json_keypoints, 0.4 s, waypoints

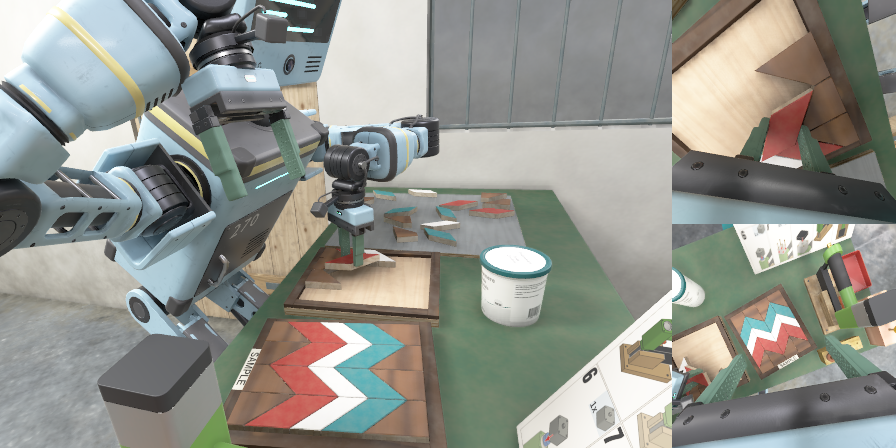R 399 -332 331, 33 -8 -94, -1 -100 8, 110. L 340 17 56, -1 0 -100, -83 55 0, 40. Base. Camera 670 -705 444, -42 83 -36, 90 42 -7
{"right": {"points": [359.9, -322.5, 443.8, 400.0, -267.0, 325.7, 398.7, -396.6, 336.0]}, "left": {"points": [340.9, 17.3, 176.5, 315.0, 33.6, 56.6, 365.0, 0.3, 56.3]}, "base": [0.0, 0.0, 0.000]}

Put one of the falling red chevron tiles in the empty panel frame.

{"right": {"points": [359.9, -322.4, 443.9, 399.9, -267.0, 325.8, 398.7, -396.6, 336.1]}, "left": {"points": [335.9, 18.6, 169.0, 311.3, 34.1, 49.1, 358.9, 2.4, 48.8]}, "base": [-0.2, -0.1, 0.000]}
